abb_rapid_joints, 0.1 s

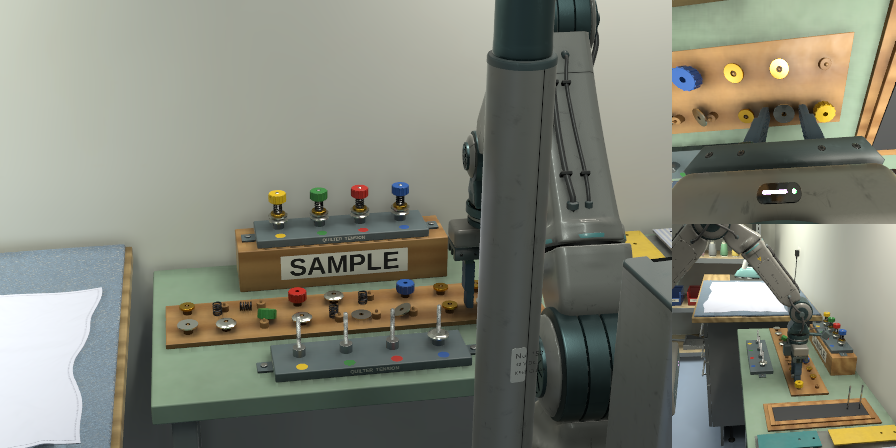R joints 7 34 -1 107 1 39 -4, 550 -70 27, 0 0 -100, -9 -100 0, 42. Torso joints 507. Base. Camera -845 465 791, 90 -20 -40, -22 -97 -2
MoveAbsJ [7.5,34.4,-0.9,106.7,1.0,38.9,-4.0], vmax, fine, tool0;
g_MoveTo 41.8;
Set_torso [507.0];
Set_base [0.0,0.0,0.0];

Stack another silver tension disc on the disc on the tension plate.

Set_base [-0.1,0.0,0.0];
